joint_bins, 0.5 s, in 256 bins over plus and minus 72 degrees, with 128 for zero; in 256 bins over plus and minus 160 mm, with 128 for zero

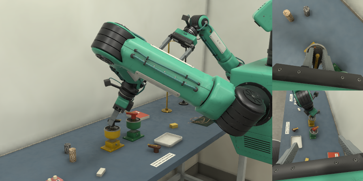R joints 78 40 -37 109 -80 86 -29, 549 -116 368, 24 73 -65, 94 -1 33, 110. L joints -56 148 49 112 -98 69 112, 608 222 117, 38 28 -88, 59 -81 0, 23. Torso joints 527. Camera -238 1066 567, 62 -74 -26, -76 -65 0

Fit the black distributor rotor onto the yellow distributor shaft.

128 128 128 128 128 128 128 255 123 128 133 126 128 135 135 31 128
